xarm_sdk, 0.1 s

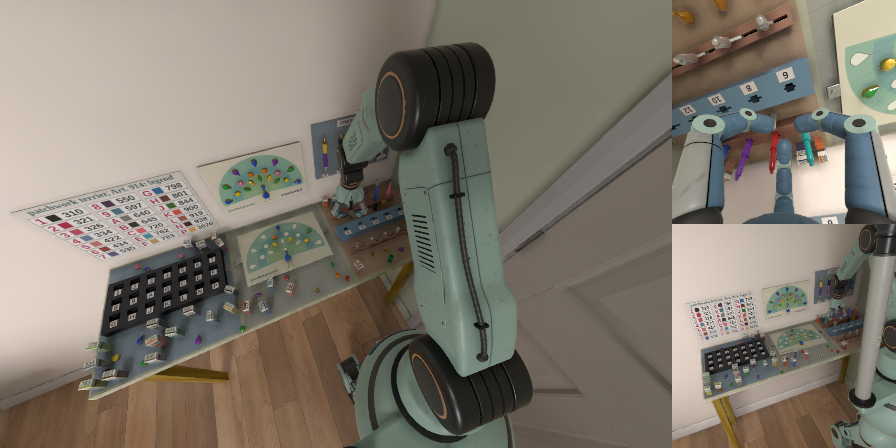R 487 -75 901, 4 -2 -100, 77 64 2, 25, tips 0 -20 132, 18 10 133, -18 11 133. Base. Camera 38 180 1532, 54 -25 -81, -42 -91 0
arm.set_servo_cartesian([487.0, -74.6, 900.7, 179.1, 2.6, 129.7])
arm.set_gripper_position(152)
arm.move_thumb(0.0, -20.4, 132.1)
arm.move_index(18.2, 10.2, 132.6)
arm.move_middle(-18.1, 10.6, 132.6)
base.move(0.0, 0.0, 0.0)

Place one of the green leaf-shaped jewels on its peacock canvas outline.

arm.set_servo_cartesian([476.4, -133.8, 897.7, 180.0, 3.0, 129.2])
arm.set_gripper_position(151)
arm.move_index(18.3, 10.2, 132.5)
arm.move_middle(-17.9, 10.0, 132.5)
base.move(-0.2, 0.1, 0.0)
